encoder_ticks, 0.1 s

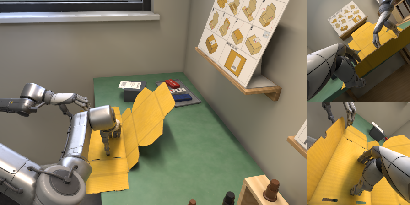R joints 48 36 -72 110 45 -50 17, 539 18 818, 1 1 -100, 38 92 2, 91, tips 10 -2 134, 25 104 136, 6 105 135, -11 105 131. L joints -24 27 -25 129 -17 -27 32, 443 220 843, 55 -15 -82, -79 21 -57, 57, tips 13 -14 134, 25 -87 135, 7 -87 135, -11 -88 131. Torso joints 752. Base. Camera 445 -803 1495, 28 82 -51, 95 -30 3
2593,2460,1227,3304,2563,1477,2240,91,10,-2,134,25,104,136,6,105,135,-11,105,131,1772,2353,1758,3519,1850,1739,2416,57,13,-14,134,25,-87,135,7,-87,135,-11,-88,131,752,0,0,2048

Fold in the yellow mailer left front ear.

2589,2457,1223,3291,2566,1486,2232,88,11,2,135,25,104,136,5,111,136,-11,105,131,1846,2451,1742,3517,1937,1739,2429,57,12,-14,134,25,-87,135,7,-87,135,-11,-87,131,751,0,0,2048
